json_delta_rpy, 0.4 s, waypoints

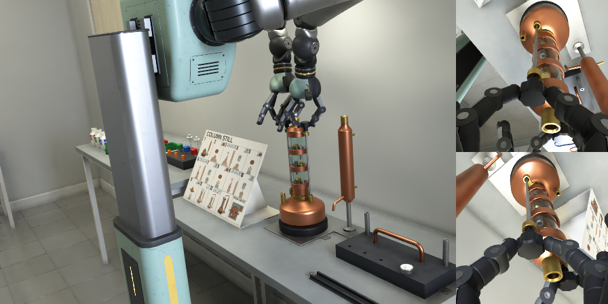R 420 -39 364, 7 19 -98, -86 52 4, 24, tips 0 -23 144, 23 79 145, 0 18 145, -23 78 145. L 423 53 364, -14 -16 -98, 84 -54 -3, 24, tips 0 22 144, 23 -85 142, 0 -19 145, -23 -85 142. Base. Camera -519 -1119 674, 50 83 -26, 83 -54 -11

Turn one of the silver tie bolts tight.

{"right": {"position": {"x": -0.1, "y": -0.9, "z": 0.0}, "rotation": {"roll": 0.1, "pitch": -0.2, "yaw": -19.4}, "grip": 0.07, "thumb": {"thumb_x": 0.0, "thumb_y": 16.1, "thumb_z": -5.1}, "index": {"index_x": 0.0, "index_y": -0.3, "index_z": 0.2}, "middle": {"middle_x": 0.0, "middle_y": -22.1, "middle_z": -9.2}, "ring": {"ring_x": 0.0, "ring_y": 0.9, "ring_z": -0.2}}, "left": {"position": {"x": 1.5, "y": 0.4, "z": 1.4}, "rotation": {"roll": 0.1, "pitch": -0.3, "yaw": -19.2}, "grip": 0.07, "thumb": {"thumb_x": 0.0, "thumb_y": -14.0, "thumb_z": -4.7}, "index": {"index_x": 0.0, "index_y": 7.6, "index_z": 3.5}, "middle": {"middle_x": 0.0, "middle_y": 23.9, "middle_z": -10.0}, "ring": {"ring_x": 0.0, "ring_y": 2.6, "ring_z": 1.7}}, "base": {"forward": -0.1, "left": -0.3, "turn_left": 0.0}}
